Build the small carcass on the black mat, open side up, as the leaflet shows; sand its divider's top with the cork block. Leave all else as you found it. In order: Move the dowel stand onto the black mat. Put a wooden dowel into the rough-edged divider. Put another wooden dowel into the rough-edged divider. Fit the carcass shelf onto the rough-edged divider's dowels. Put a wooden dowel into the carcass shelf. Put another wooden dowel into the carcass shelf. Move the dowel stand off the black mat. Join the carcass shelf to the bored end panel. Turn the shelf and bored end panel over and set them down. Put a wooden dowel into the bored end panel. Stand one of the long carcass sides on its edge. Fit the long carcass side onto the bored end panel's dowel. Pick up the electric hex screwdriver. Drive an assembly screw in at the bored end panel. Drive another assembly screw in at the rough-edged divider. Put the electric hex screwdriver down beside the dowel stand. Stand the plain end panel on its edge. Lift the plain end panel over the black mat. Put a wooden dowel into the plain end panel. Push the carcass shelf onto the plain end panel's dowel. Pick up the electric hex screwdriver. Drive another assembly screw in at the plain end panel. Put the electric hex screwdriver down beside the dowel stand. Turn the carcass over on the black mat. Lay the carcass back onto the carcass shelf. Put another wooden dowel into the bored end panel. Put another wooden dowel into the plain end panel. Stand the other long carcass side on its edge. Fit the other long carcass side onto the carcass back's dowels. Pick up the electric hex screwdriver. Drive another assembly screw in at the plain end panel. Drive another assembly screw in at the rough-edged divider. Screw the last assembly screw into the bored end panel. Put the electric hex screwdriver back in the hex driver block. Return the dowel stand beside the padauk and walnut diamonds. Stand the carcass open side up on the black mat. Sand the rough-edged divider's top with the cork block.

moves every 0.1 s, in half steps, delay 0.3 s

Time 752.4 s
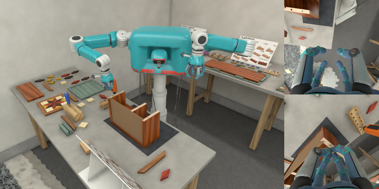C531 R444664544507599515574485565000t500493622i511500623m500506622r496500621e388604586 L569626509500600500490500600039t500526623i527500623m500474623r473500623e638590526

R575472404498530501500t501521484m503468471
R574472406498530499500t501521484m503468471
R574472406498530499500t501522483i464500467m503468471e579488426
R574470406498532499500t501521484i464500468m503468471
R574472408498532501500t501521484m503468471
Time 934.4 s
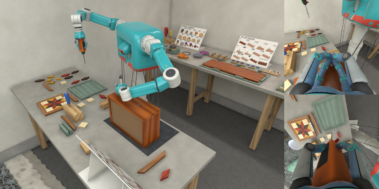C531 R375625645501600500594499465035t500477622i524500622m500525623r476500622e374577718 L456670561470526592562432539004t500508622i507500621m500490622r490500622e540631518

hold
Lm500496501r496500501
Lt500501500
hold
hold
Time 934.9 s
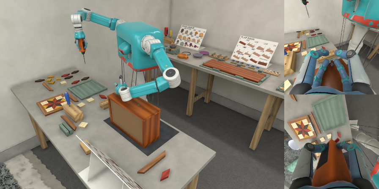C531 R375625645501600500594499465035t500477622i524500622m500525623r476500622e374577718 L456670561470526592562432539025t500520623i519500623m500481623r481500623e540631518

hold
L504494493
L506488483
L512470470
L515450458t500501500i501500500m500499500r499500500
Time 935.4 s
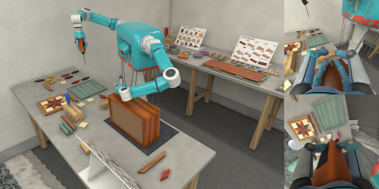C531 R375625645501600500594499465035t500477622i524500622m500525623r476500622e374577718 L456670561470526592562432539026t500520623i520500623m500480623r480500623e540631518

L514444454487496493500t500502500i502500500m500498500r498500500
L509448457472490480500
L503458464460482473500
L500472469450480468500
L499480471447478466500
